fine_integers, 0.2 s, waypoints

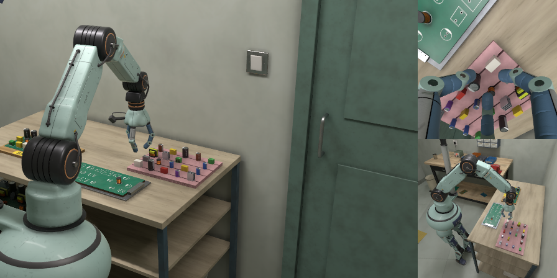R 534 124 104, -1 0 -100, 97 22 -1, 37, tips 0 -27 147, 23 13 147, -23 13 147. Base. Camera -924 -955 918, 81 43 -40, 47 -88 1
53437,12417,10373,-19522,-24516,124,3685,0,-2669,14677,2266,1319,14652,-2272,1338,14670,0,0,0

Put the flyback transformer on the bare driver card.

58557,12860,10073,-20833,-23522,93,3685,0,-2673,14732,2313,1327,14708,-2284,1371,14678,4,-1,0
